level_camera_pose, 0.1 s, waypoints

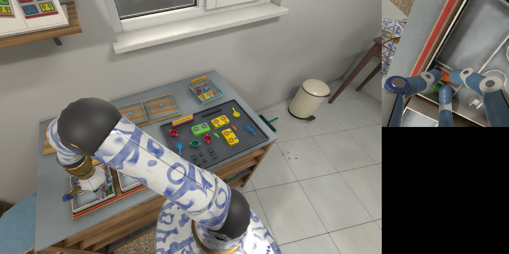R -353 734 240, 2 100 -9, -42 9 90, 13, tips 0 -15 147, 13 7 146, -13 8 146. Base. Camera 782, 0 79 61, 100 0 0
R412683310502600491458509590013t500500500i500500500m500500500 B500500500

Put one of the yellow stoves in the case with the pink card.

R412680310502600491458509590025t500493500i506504500m494503500
